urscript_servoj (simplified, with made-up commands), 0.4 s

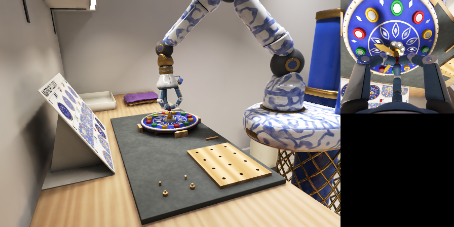R joints 26 32 -10 102 17 52 -137, 452 -218 912, 1 16 -99, -1 99 16, 8, tips 0 -12 132, 11 6 133, -10 6 133. Torso joints 532. Base. Camera 741 656 1176, -30 -91 -29, -94 33 -4
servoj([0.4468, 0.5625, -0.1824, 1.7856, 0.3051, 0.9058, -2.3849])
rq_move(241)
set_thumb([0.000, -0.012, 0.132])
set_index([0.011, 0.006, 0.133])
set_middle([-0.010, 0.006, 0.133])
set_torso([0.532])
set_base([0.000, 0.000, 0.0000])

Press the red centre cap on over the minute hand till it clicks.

servoj([0.5002, 0.5859, -0.1514, 1.7705, 0.3540, 0.9304, -2.4444])
rq_move(255)
set_thumb([0.000, -0.007, 0.129])
set_index([0.003, 0.002, 0.127])
set_middle([-0.003, 0.001, 0.127])
set_base([0.000, 0.000, 0.0002])
